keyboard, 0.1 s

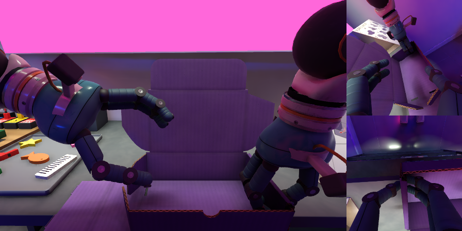R 153 212 216, -4 99 14, -100 -4 0, 5, tips 0 -12 144, 12 10 145, -12 10 145. L -29 107 223, 90 43 7, -23 60 -77, 76, tips 0 53 146, 12 -40 147, -12 -39 146. Base. Head 0 17. Camera 246, 0 30 96, 100 0 0

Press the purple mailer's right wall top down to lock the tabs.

R> x5 L> d20 w7 i6 e2 x13 thumb 0 -4 0
